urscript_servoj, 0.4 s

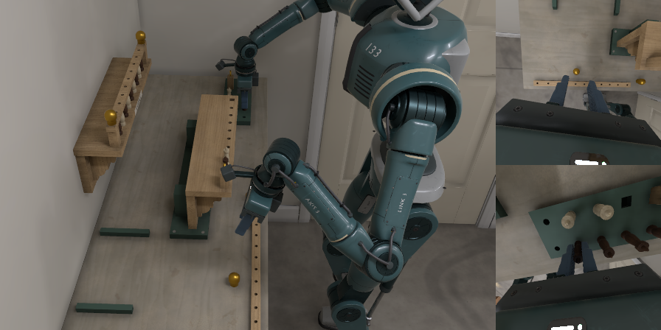R joints 60 67 -89 91 77 -64 26, 418 -405 45, 0 0 -100, 1 -100 0, 14. L joints 10 35 9 129 44 -115 9, 397 329 223, 35 -5 -94, -17 -99 -1, 36. Torso joints 483. Base. Camera 376 1169 1094, 1 -77 -64, -100 -3 2
servoj([1.0499, 1.1724, -1.5559, 1.5828, 1.3481, -1.1099, 0.4558]) # right
rq_move(222) # right
servoj([0.1807, 0.6113, 0.1509, 2.2510, 0.7656, -2.0092, 0.1657]) # left
rq_move(172) # left
set_torso([0.483])
set_base([0.000, 0.000, 0.0000])

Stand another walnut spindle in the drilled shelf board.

servoj([1.1065, 1.2005, -1.5187, 1.7317, 1.3358, -1.2228, 0.5629]) # right
rq_move(254) # right
set_base([0.000, 0.000, 0.0001])
